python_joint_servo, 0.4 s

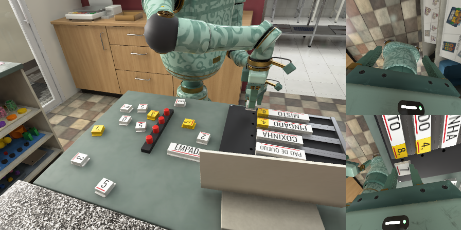R joints 87 46 -95 112 108 -97 71, 435 -196 922, 1 0 -100, 43 -90 0, 33. L joints 12 -1 -37 96 47 -126 82, 345 44 733, 0 0 -100, 0 -100 0, 110. Torso joints 343. Base. Camera 683 -794 1312, -60 55 -58, 71 70 -6
right.servo_j([1.519, 0.806, -1.664, 1.954, 1.885, -1.690, 1.237])
right.gripper.move(0.033)
left.servo_j([0.214, -0.019, -0.645, 1.675, 0.825, -2.205, 1.432])
left.gripper.move(0.110)
torso.move(0.343)
base.move(0.000, 0.000, 0.000)

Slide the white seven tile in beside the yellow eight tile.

right.servo_j([1.482, 0.792, -1.668, 1.928, 1.840, -1.662, 1.220])
right.gripper.move(0.000)
